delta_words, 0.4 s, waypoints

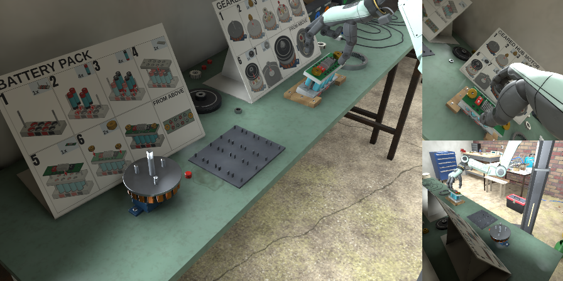R 319 508 1095, -16 98 11, -86 -19 48, 77, tips 20 8 149, 31 104 150, 8 104 150, -14 49 80. Base. Camera 642, -1 60 80, 100 1 0

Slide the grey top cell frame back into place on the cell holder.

R right 18 down 2 away 7 tipaway 1 cw 8 tipleft 3 close 1t500499501i500500500m500500500r500500500 B500500500
